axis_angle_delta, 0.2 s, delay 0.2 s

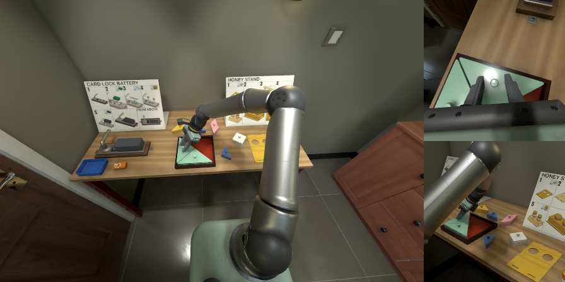R 495 272 56, -23 54 -81, 92 39 0, 36. Camera 10 145 651, 66 -4 -75, -6 -100 0

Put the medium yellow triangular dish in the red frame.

position: 2.6 0.5 3.4; rotation: -0.45 -0.12 -0.88 8.8
